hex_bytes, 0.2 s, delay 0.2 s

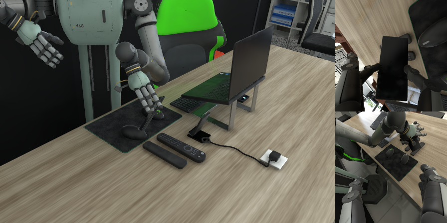R -386 443 1084, 72 66 20, 18 10 -98, 126, tips 0 -75 145, 23 74 147, 0 74 147, -23 74 147. L -32 626 999, 44 80 -41, -22 54 81, 52, tips 0 39 145, 23 -83 144, 0 -31 146, -23 -84 143. Camera 793, 3 54 84, 100 -6 0

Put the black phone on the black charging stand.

8008008008008008000008008008008008008008008008008008008006C88558557FF7EC9D3B58800800800800800800800800800800800800
